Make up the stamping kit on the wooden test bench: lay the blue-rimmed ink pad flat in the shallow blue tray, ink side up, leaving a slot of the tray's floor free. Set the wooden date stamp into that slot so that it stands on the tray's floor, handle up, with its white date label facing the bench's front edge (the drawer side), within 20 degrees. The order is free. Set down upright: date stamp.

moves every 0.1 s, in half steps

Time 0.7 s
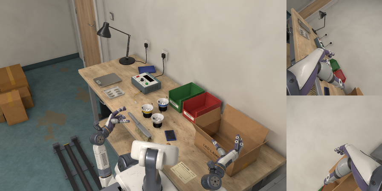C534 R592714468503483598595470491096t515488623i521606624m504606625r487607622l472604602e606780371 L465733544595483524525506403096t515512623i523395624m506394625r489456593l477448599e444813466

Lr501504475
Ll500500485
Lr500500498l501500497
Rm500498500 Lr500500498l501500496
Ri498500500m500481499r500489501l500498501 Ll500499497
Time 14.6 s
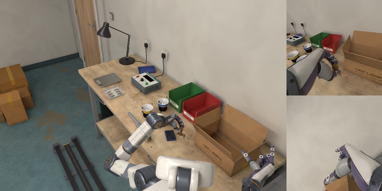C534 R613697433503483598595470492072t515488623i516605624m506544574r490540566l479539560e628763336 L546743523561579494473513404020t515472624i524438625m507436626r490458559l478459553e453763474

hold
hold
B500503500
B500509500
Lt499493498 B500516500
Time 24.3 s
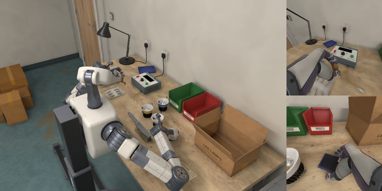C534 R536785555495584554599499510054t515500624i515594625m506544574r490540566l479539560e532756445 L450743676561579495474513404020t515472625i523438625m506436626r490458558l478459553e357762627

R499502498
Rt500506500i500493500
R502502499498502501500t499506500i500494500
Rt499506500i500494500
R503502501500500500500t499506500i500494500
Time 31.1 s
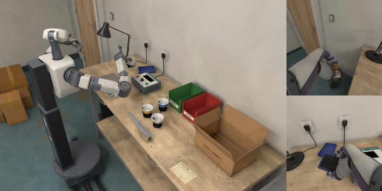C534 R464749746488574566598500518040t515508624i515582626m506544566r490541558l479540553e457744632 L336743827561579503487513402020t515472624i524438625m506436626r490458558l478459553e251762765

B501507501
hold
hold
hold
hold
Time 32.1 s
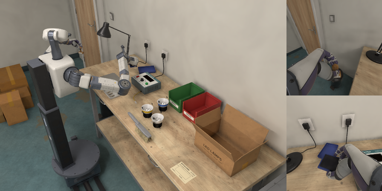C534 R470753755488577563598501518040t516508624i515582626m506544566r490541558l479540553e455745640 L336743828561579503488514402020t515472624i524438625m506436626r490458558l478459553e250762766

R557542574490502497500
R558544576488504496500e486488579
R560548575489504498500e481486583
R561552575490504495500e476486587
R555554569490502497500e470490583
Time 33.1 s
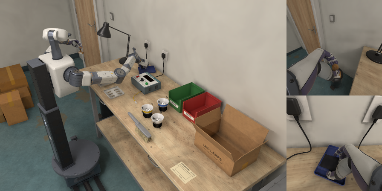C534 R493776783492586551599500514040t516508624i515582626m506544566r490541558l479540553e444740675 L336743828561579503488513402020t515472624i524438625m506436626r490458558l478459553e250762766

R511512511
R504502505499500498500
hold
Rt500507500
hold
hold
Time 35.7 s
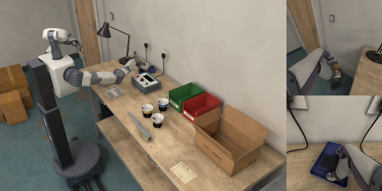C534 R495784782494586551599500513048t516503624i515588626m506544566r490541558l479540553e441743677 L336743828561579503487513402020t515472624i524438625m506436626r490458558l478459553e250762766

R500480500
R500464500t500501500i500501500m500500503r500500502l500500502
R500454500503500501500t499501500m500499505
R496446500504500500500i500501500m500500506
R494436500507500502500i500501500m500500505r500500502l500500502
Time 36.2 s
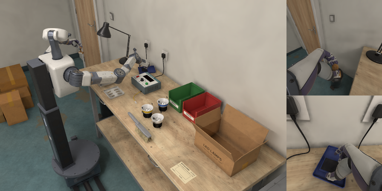C534 R494775782493585552599500513048t515503624i515589626m506543571r490541560l478540555e443741676 L336743828561579503487513402020t515472624i524438625m506436626r490458558l478459553e250762766

R492424501509500501500e518476480
R489416500513500501500m500500502r500500502e522474479
R489414500516500502500r500500502l500500502
R487418501516498502500m500500501
R489428500514498503500r500500502
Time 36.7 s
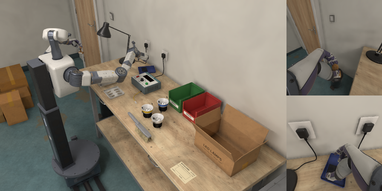C534 R492755783492578562599499513048t515503624i515590626m506544574r490541563l478540558e447736672 L336743828561579503487514402020t515472624i524438625m506436626r490458558l478459553e250762766

R490442502511498502500r500500502l500500501
R496462500507500502500
R498480501r500499501
Rr500499501l501499501
hold
hold
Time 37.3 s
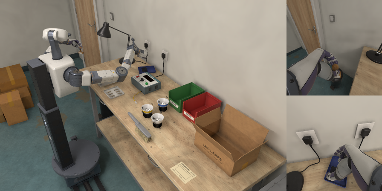C534 R491748783492576565599500513048t515503624i515590626m506544574r490540566l479539559e448734671 L336743828561579503487513402020t515472624i524438625m506436626r490458558l478459553e250762766

B500499499
B499494493
B498485481
B497474467
B495463454
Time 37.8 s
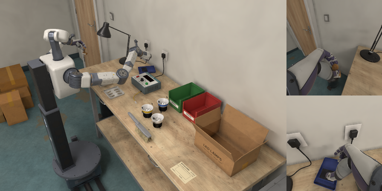C534 R501748767496576565600499507048t515503624i515590626m506544574r490540566l479539559e451734661 L350743822562579499481513403020t515472624i524438625m506436626r490458558l478459553e258762765

B495453442
B496445432
B499440426
B502436422
B505435420
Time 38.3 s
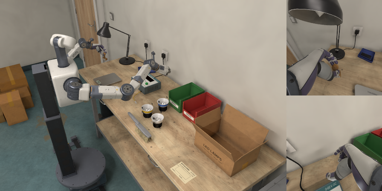C534 R540749694512576564598500482048t515503624i515590626m506544574r490540566l479539559e463734607 L407743785559579484457513411020t515472624i524438625m506436626r490458558l478459553e300762755

B509437422
B512441426
B514447433
B514455441
B513465452
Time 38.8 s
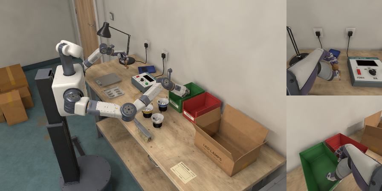C534 R565749621527576560591500459048t515503624i515590626m506544574r490540566l479539559e468734552 L457743741553579470437513423020t515472624i524438625m506436626r490458558l478459553e348762737

B510475465
B506486480
hold
hold
hold
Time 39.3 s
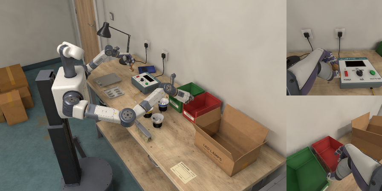C534 R567748607530576558589500454048t515503624i515590626m506544574r490540566l479539559e468734539 L466743732552579467433513427020t515472624i524438625m506436626r490458558l478459553e360762731

hold
hold
hold
hold
hold
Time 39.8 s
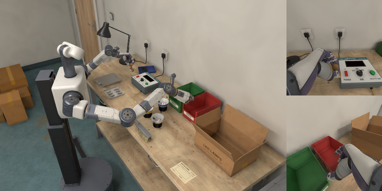C534 R568749607530576558589500454048t515503624i515590626m506544574r490540566l479539559e468734539 L466743732552579467433513427020t515472624i524438625m506436626r490458558l478459553e360762731

hold
hold
L520506522
L540514549
L558522572
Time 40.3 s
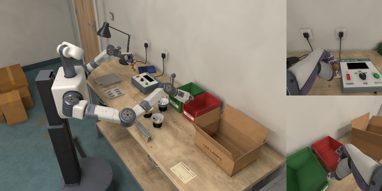C534 R567748606530576558589500454048t515503624i515590626m506544574r490540566l479539559e468734539 L469744736552579467433513427020t515472624i524438625m506436626r490458558l478459553e362761732

L565524580
L570526584
L573526587
L574528589
L574530591
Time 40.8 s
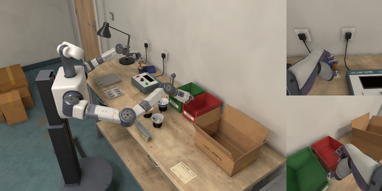C534 R567748606530576558589500454048t515503624i515590626m506544574r490540566l479539559e468734539 L488751757551579467433513427020t515472624i524438625m506436626r490458558l478459553e371751738

L573534594
L569534593
L565536590
L562538581
L557538568
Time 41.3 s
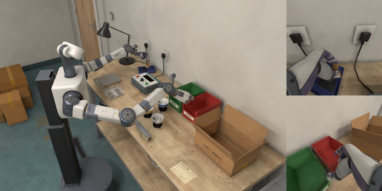C534 R568748607530576558589500454048t515503624i515590626m506544574r490540566l479539559e468734539 L503760778552579467433513427020t515472624i524438625m506436626r490458558l478459553e390746738

L547534555
L535524540
L524516527
L512508515
hold
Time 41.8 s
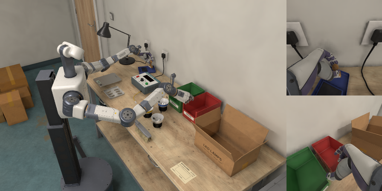C534 R568749606530576558589500454048t515503624i515590626m506544574r490540566l479539559e468734539 L510764786552579467433513427020t515472624i524438625m506436626r490458558l478459553e405746734

hold
hold
L502508499
L504516499
L504524499
L502526499
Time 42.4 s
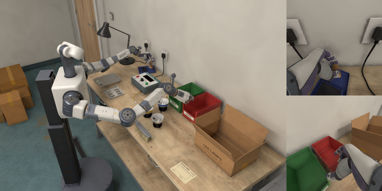C534 R568749607530576558589500454048t515503624i515590626m506544574r490540566l479539559e468734539 L510767786552579467433513427020t515472624i524438625m506436626r490458558l478459553e405747733

L500526500
L500522500
L500516500
L500510500
L500506500
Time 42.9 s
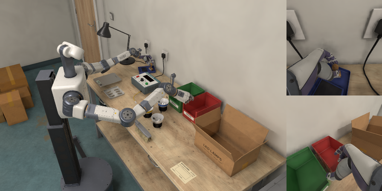C534 R568749607530576558589500454048t515503624i515590626m506544574r490540566l479539559e468734539 L510772786552579467433513427020t515472624i524438625m506436626r490458558l478459553e405748733

hold
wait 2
Lt501495499
Lt500498500i500501500m500501500
Lt500501500i500499500m500499500
Lt500503500i500496500m500496500
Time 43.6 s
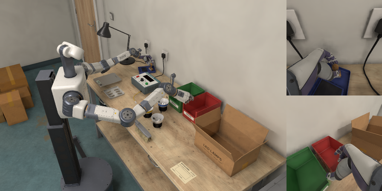C534 R567748606530576558589500454048t515503624i515590626m506544574r490540566l479539559e468734539 L510772786552579467433514427022t515473625i524437625m506435626r490458558l478459553e405748733

Lt500505500i500494500m500495500
Lt500515500i500483500m500486500r500502503l500500502
Lt500512500i500487500m500488500r500502504l500500503
Lt500507500m500492500r500501503l500501503
Lr500500502l500500503
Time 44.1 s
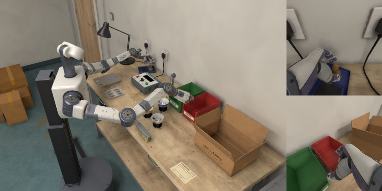C534 R567748606530576558589500454048t515503624i515590626m506544574r490540566l479539559e468734539 L510772786552579467433513427049t515485625i524422625m506422626r490459562l478460557e405748733

Lr500500502
L500498500
L495486504r500500502l501500501
L490474506r500500502
L485460510r500500502
L483454511r500500502l500501501
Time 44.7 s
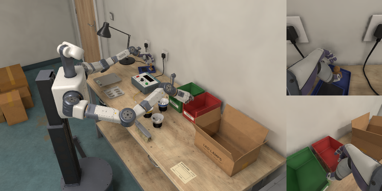C534 R568748607530576558589500454048t515503624i515590626m506544574r490540566l479539559e468734539 L508767787552579467433514427049t515485625i524422625m506422626r490460565l479460558e404747734

L480446514500502500500
L478442515
L473430519l501500501
L469422521l501500501
L464418523
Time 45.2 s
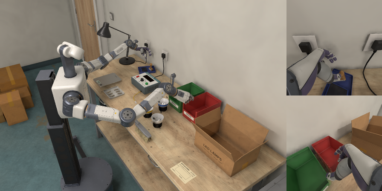C534 R568749607530576558589500454048t515503624i515590626m506544574r490540566l479539559e468734539 L502751791552579467433514427049t515485625i524422625m506422626r490460566l479461559e402741737

L464422523
L469434521
L476450516
L487472510
hold
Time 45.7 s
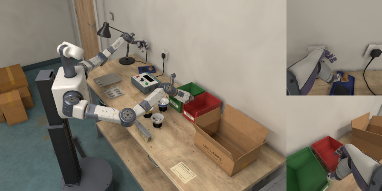C534 R567748606530576558589500454048t515503624i515590626m506544574r490540566l479539559e468734539 L496738795552579467433513427049t515485625i524422625m506422626r490460566l479461560e401734739

L500500500
hold
hold
hold
hold
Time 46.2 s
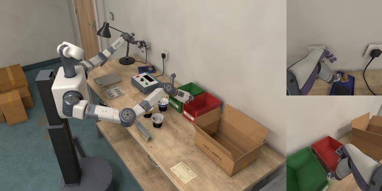C534 R568748606530576558589500454048t515503624i515590626m506544574r490540566l479539559e468734539 L496738795552579467433513427049t515485625i524422625m506422626r490460566l479461560e401734739

hold
hold
hold
hold
hold
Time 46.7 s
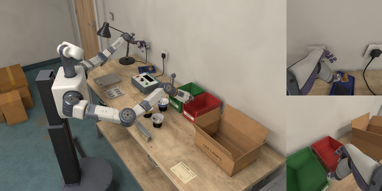C534 R568748606530576558589500454048t515503624i515590626m506544574r490540566l479539559e468734539 L496738795552579467433513427049t515485625i524422625m506422626r490460566l479461560e401734739

done
